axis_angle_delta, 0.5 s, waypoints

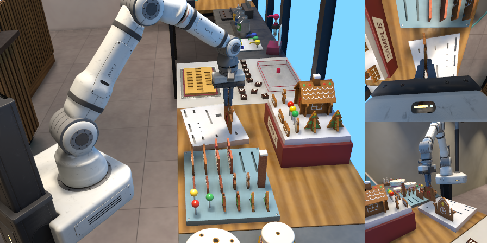R 617 -155 152, 0 -1 -100, -71 70 0, 6. Base. Camera -428 -853 874, 63 56 -54, 64 -77 -6

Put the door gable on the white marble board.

position: 5.0 10.4 -1.1; rotation: 0.10 -0.18 0.98 0.3; gripper: 0.0
base: 0.0 0.0 0.0
